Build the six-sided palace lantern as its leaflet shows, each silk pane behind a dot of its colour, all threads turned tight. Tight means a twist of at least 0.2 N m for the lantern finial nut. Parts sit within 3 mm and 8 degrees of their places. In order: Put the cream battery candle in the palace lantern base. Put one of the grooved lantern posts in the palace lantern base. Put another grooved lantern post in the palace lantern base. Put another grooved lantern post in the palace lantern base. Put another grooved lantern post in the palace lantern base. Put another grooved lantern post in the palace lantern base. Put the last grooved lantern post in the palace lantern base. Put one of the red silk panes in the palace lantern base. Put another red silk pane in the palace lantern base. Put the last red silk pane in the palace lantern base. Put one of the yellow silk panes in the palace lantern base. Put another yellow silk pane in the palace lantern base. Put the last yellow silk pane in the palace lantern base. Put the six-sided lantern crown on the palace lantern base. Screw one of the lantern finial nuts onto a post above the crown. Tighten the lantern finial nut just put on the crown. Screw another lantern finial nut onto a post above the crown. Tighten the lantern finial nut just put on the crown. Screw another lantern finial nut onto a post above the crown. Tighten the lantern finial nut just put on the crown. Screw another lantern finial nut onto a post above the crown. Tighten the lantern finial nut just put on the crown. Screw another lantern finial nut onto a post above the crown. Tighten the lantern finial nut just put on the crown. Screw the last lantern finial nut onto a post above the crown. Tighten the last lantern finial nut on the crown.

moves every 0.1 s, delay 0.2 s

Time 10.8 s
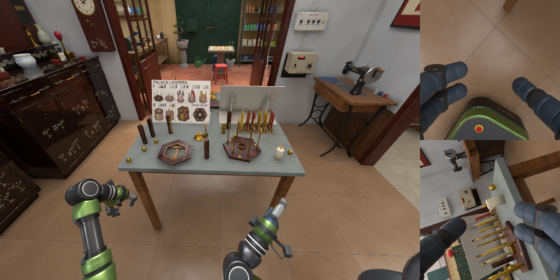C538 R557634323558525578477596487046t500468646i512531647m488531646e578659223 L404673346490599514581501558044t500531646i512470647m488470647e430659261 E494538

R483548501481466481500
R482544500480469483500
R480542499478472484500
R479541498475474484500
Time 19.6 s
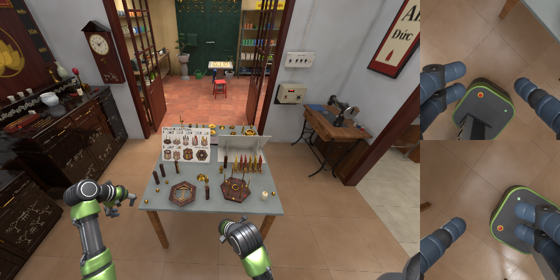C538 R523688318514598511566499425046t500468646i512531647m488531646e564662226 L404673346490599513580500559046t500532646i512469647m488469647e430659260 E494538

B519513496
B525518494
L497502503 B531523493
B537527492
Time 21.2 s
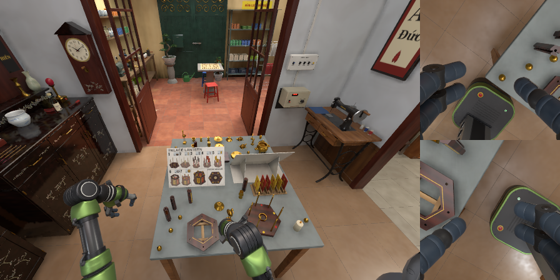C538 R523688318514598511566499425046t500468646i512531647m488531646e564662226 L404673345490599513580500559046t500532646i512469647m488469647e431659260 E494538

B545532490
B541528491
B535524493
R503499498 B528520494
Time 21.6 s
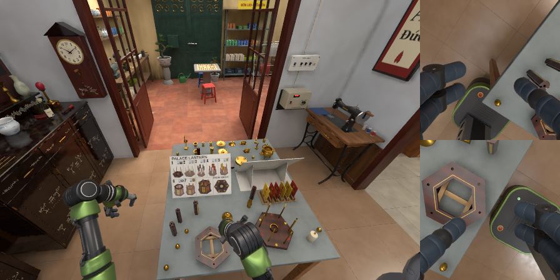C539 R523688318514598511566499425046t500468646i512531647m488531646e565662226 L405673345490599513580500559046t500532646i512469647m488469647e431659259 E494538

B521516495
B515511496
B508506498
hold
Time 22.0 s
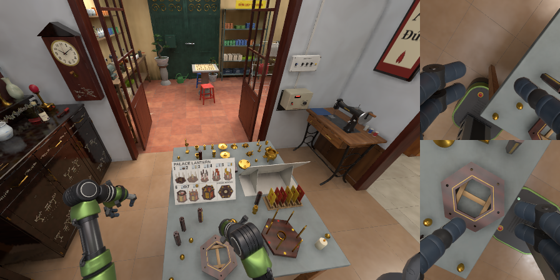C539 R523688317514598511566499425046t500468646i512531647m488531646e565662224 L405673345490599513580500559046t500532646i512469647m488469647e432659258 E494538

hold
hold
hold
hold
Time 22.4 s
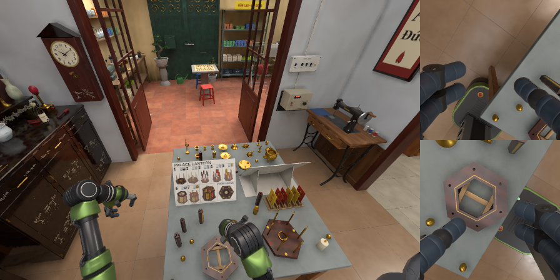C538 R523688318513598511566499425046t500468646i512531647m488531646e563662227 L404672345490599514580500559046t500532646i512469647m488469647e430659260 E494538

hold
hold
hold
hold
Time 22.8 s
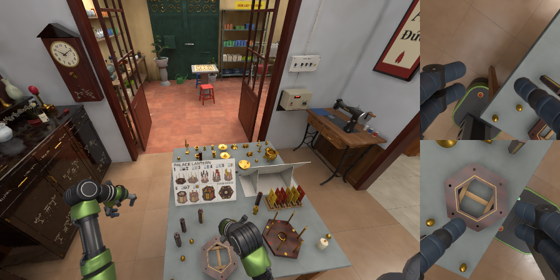C538 R523688318514598511566499425046t500468646i512531647m488531646e564662226 L404673345490599513580500559046t500532646i512469647m488469647e430659260 E494538

R514502500500503500500t500496500i500504500m500504501
R529505502500507500500t500493500i500507500m500507501
R548509504499512500500
R562511504499516500500m500504500
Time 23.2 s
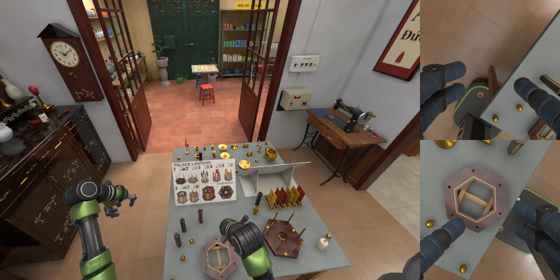C538 R525688319514598511565499424050t500466646i512533647m488533647e564662226 L404672345490599514580500559046t500532646i512469647m488469647e430659260 E494538

R572513504500518499500
R576514504500519499500
R578515503501519498500
R578515503501520498500
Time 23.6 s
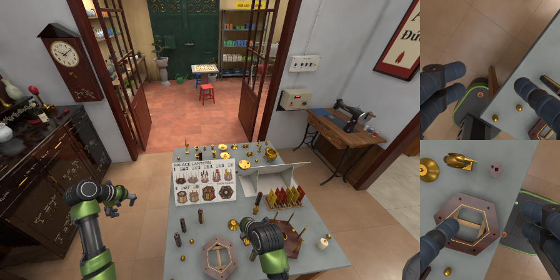C538 R549693321515599507547499412060t500461646i512538647m488538647e556661218 L404672346490599513580500559046t500532646i512469647m488469647e430659260 E494538

R578514504501520498500
R578514504501519498500
R579515504501518498500
R579515504502518498500
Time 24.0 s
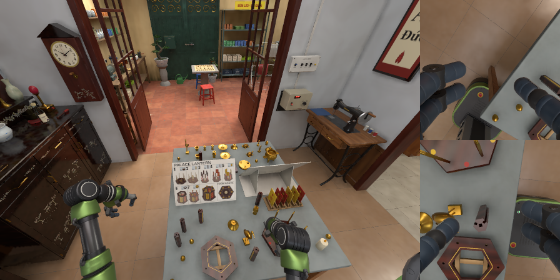C538 R576698322517598503525499403060t500461646i512538647m488538647e547661222 L404672346490599514580500559046t500532646i512469647m488469647e430659260 E494538

R578516505502518499500
R578517505501517499500
R578518507501516499500
R577520509501515499500
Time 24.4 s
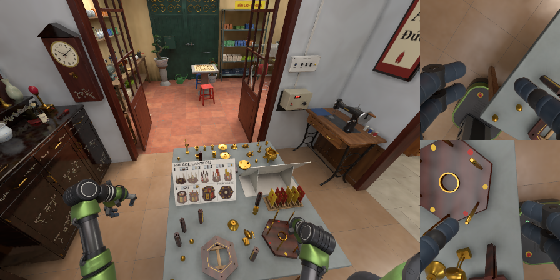C538 R600703324518598502507501400060t500461646i512538647m488538647e546663231 L404672345490599514580500559046t500532646i512469647m488469647e430659260 E494538

R575523512501514499500
R573526516500513500500
R570529520500511500500
R566532523499509500500
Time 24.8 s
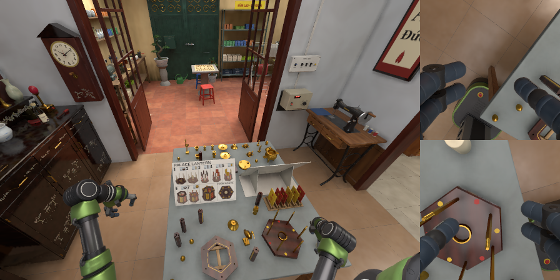C538 R626711327518598500489502401060t500461646i512538647m488538647e554664245 L404672345490599514580500559046t500532646i512469647m488469647e430659260 E494538

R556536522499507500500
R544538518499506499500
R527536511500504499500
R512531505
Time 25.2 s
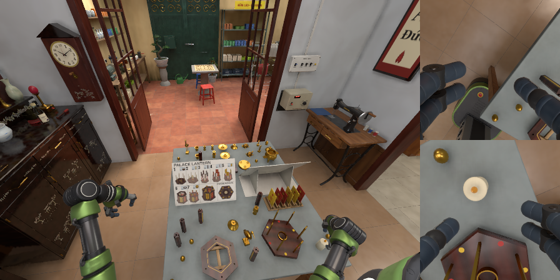C538 R648723334516599496478500403060t500461646i512538647m488538647e570662260 L404672345490599513580500559046t500532646i512469647m488469647e430659260 E494538

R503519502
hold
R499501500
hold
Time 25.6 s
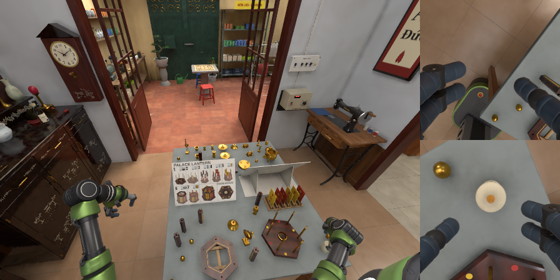C538 R653733337517599496475500403060t500461646i512538647m488538647e577659265 L404672345490599513580500559046t500532646i512469647m488469647e430659260 E494538

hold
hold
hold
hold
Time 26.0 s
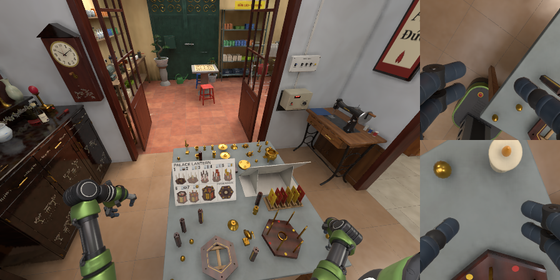C538 R653733337517598496475500403060t500461646i512538647m488538647e577659265 L404672345490599513580500559046t500532646i512469647m488469647e430659260 E494538

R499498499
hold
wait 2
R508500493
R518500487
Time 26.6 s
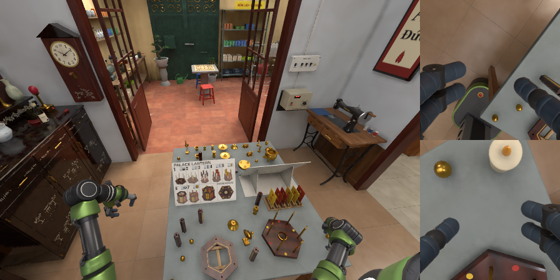C538 R653732337517598496475500403060t500461646i512538647m488538647e576659265 L404672345490599513580500559046t500532646i512469647m488469647e430659260 E494538

R528501480
R534501476
R531501477
R525500482
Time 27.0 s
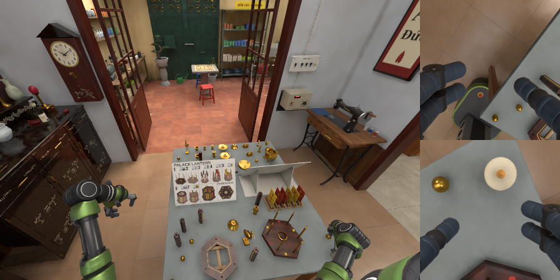C538 R661733331517598496475500403060t500461646i512538647m488538647e581658265 L404672345490599513580500559046t500532646i512469647m488469647e430659260 E494538

R514500489
hold
hold
hold
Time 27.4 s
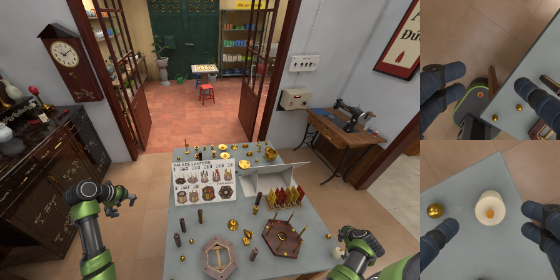C538 R667734327517599496475500403060t500461646i512538647m488538647e584657265 L404672345490599513580500559046t500532646i512469647m488469647e430659260 E494538

hold
hold
R500508499t500505500i500495500m500495500
R501517500
R501525500t500505500i500495500m500495500
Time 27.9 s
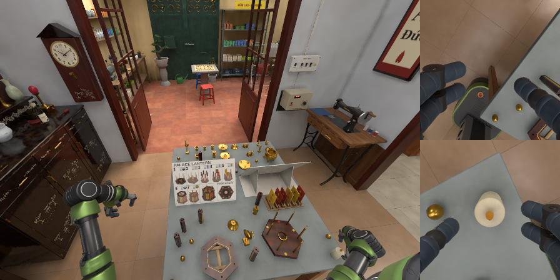C538 R667734327517598496475500403060t500461646i512538647m488538647e584657265 L404672345490599513580500559046t500532646i512469647m488469647e430659260 E494538

R500526500t500504499i500496499m500496499
R500524499500500500500t500512497i500491498m500491498
R499521499t500501500i500499500m500499500
R499513498
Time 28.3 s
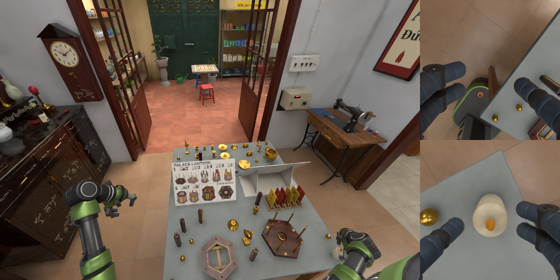C538 R668742327517598496475500403047t500468645i512531646m488532646e588655268 L404672345490599513580500559046t500532646i512469647m488469647e430659260 E494538

R499506499500500500500
hold
R499499499
Rt500499500
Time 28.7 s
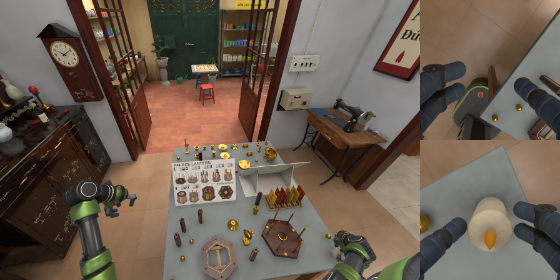C538 R668747327517599495475500403045t500469645i512531647m488531647e590654269 L404672345490599513580500559046t500532646i512469647m488469647e430659260 E494538

Rt500504500i500496500m500496500
Ri500495500m500495500
Rt500505500i500495500m500495500
Rt500505500i500495500m500495500
Rt500505500i500495500m500495500
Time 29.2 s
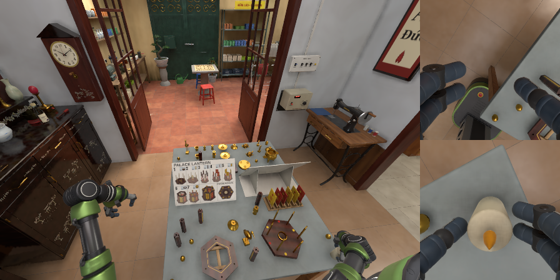C538 R668747327517599495475500403041t500471645i512528647m488528647e590654269 L404672345490599513580500559046t500532646i512469647m488469647e430659260 E494538

Rt500505500i500495500m500495500
Rt500501500i500499500m500499500
Rt500505499i500496499m500496499
Rt500510496i500492497m500492497
Rt500513495i500490496m500489496
Ri500490497m500490497
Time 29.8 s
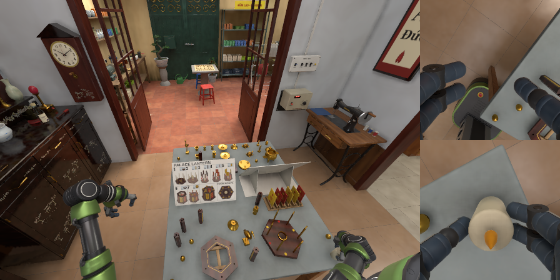C538 R668747327517599495475500403032t500475646i512524647m488524647e590654269 L404672345490599513580500559046t500532646i512469647m488469647e430659260 E494538

Rt500512496i500490497m500490497
hold
hold
R500489499 L509507501500502500500
R500478499 L521516504500503500500
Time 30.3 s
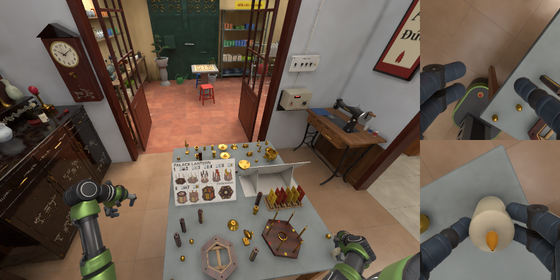C538 R668747327516599495475500403030t500476645i512523646m488523646e590654269 L404672345490599513580500559046t500532646i512469647m488469647e430659260 E494538

R500464499 L536528508500506499500
R499453499 L547535510499507499500
R499444499 L555541512500509499500
R499438499 L559543512500509500500
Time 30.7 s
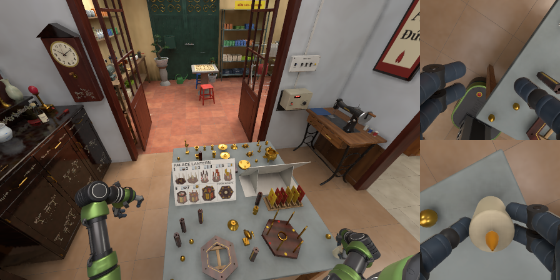C538 R668737327517599496475500403030t500476645i512523646m488523646e586656266 L415680348491599513584500555046t500532646i512469647m488469647e434660257 E494538

R500436499 L560544512500509500500
R500438499 L560544512501509499500
R499449499 L560544512501509499500
R499462499 L559544512502509499500
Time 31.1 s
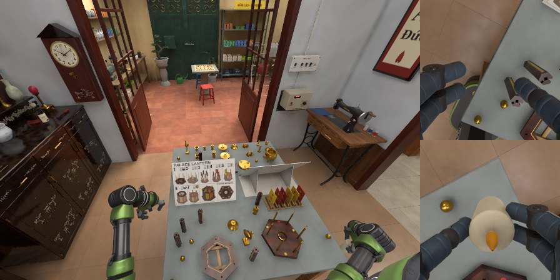C538 R668718327517598496475500403030t500476645i512523646m488523646e583658264 L433694352492599513589501547046t500532646i512469647m488469647e438661255 E494538

R499478499 L556544512502509500500
L551543511502508500500
L536538507
L520531503501503499500
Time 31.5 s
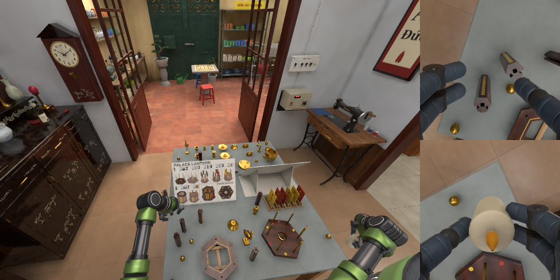C538 R668706327517599496475500403030t500476645i512523646m488523646e583658264 L455712357493599515593501536046t500532645i512469647m488469647e443661256 E494538

L506519500
hold
hold
L499500499
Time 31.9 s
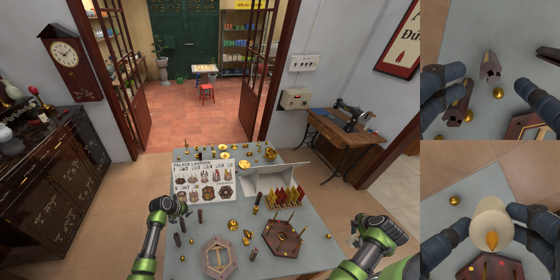C539 R668706327517599495475500403030t500476645i512523646m488523646e582658264 L461720358494599516594500533046t500532646i512469647m488469647e444661257 E494538

hold
L500501499t500496500i500504500m500504500
L500507500t500495500i500505500m500505500
L500515501t500498500i500501500m500501500
L500520501500501500500t500492498i500506499m500506499
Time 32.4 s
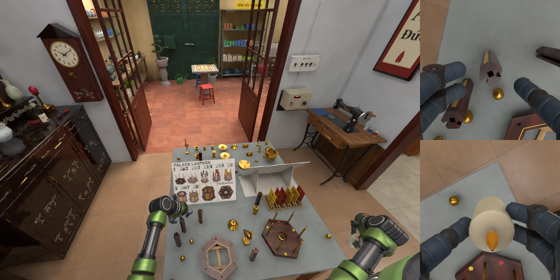C538 R668706327516599495475500403030t500476645i512523646m488523646e583658264 L461720359494598516594500533043t500530646i512471647m488471647e444661257 E494538

L500522500t500499500i500501500m500501500
L499520500t500492498i500507499m500507499
L499518499t500502501i500500501m500500501
L499511499t500502501i500499500m500499500
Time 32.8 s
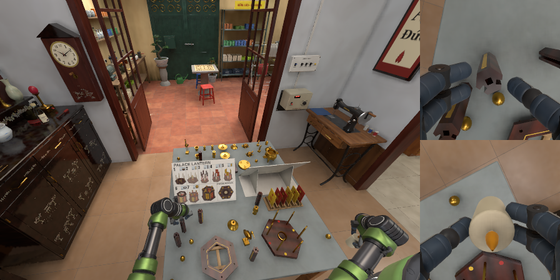C538 R668706327517599495475500403030t500476645i512523646m488523646e583658264 L461726359494599516595500532033t500525645i512475646m488475646e444661258 E494538

hold
L499501499
hold
hold
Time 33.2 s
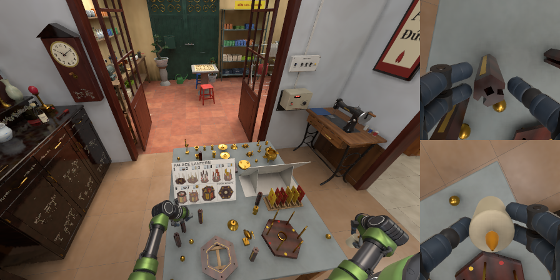C538 R668706327516599495475500403030t500476645i512523646m488523646e583658264 L461731359494599516595500532034t500526646i512475646m488475646e444661259 E494538

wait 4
L498499499
hold
hold
hold
Lt500495500i500504500m500504500
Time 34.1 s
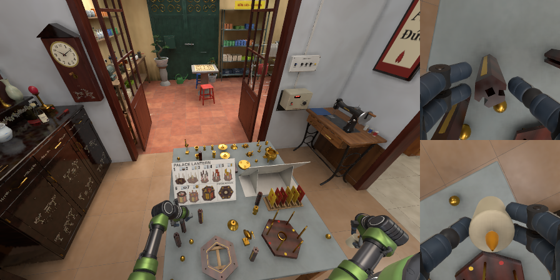C538 R668706327516599495475500403030t500476645i512523646m488523646e583658264 L461731359494599516595500532035t500526646i512474646m488474646e444661259 E494538

hold
Lt500495500i500504500m500504500
Lt500495500i500504500m500504500
Lt500495500i500504500m500504500
Lt500495500i500504500m500504500
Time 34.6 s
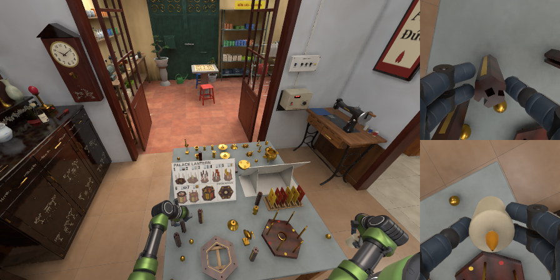C538 R668706327516599495475500403030t500476645i512523646m488523646e583658264 L461731359494599516595500532026t500521646i512478646m488478646e444661259 E494538

Lt500500499i500504500m500499500
Lt500498499i500501500m500501500
Lt500493498i500503499m500505499
Lt500489496i500506497m500509497
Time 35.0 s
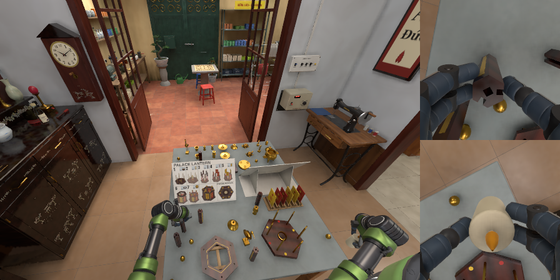C538 R668706327516599495475500403030t500476645i512523646m488523646e583658264 L461731359494599516595500532021t500519645i512482647m488479647e444661259 E494538

Li500506498
Lt500492497m500510497
hold
hold
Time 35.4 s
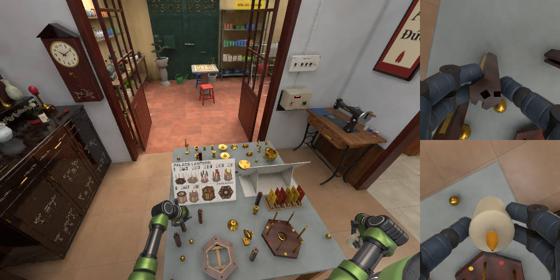C538 R668706327516599495475500403030t500476645i512523646m488523646e583658264 L461731359494599516595500532017t500516645i512484646m488479647e444661259 E494538

R488495502500497500500 L500490498
R475492505500494501500 L500478498
R457487510499489501500 L499464499
R445483513499485501500 L498454499
R436481516499482501500 L498444499
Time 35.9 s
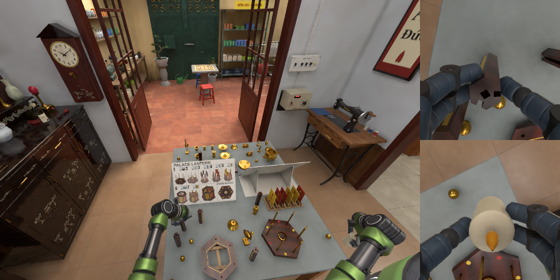C539 R661704329516599496481499402030t500476645i512523646m488523646e579659263 L461725359494598516595500532017t500516645i512484646m488479647e444661258 E494538

R432481517499481501500 L499438499
R430482518499481502500 L499436499t500492497i500505498m500511496
R430484519499481502500 L500439499t500490497i500506498m500512496
R430490522499480501500 L500450498t500489496i500507497m500513495
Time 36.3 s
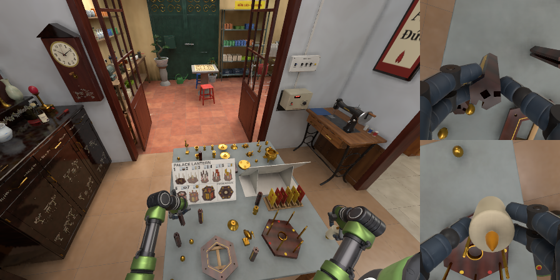C538 R641698334516599498501498400030t500476645i512523646m488523646e572661261 L461708359494598517595500532017t500516645i512484646m488479647e445661258 E494538

R431497524500480500500 L500463498i500507498m500513496
R437508525501481500500 L499479498
R445517524501484500500 Lt500493498i500503499m500510497
R460527518501488500500
